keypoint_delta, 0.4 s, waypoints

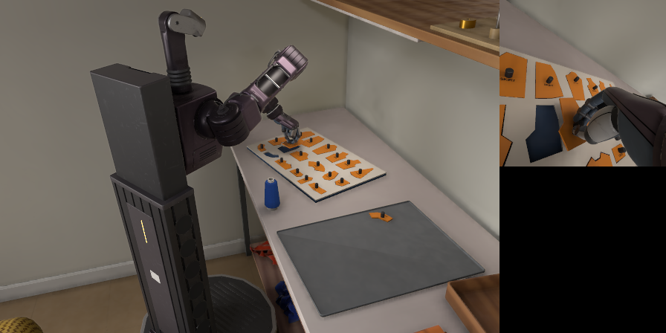R 100 720 1461, 0 100 -1, 97 0 -26, 3, tips 12 32 104, 20 48 105, 6 49 105, -9 36 47, -18 36 43. Base. Camera 782, -4 49 87, 100 8 0

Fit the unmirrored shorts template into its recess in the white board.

R484514528506500503496500503t501509497i499496499m499495498r500500500l500500500 B500500500
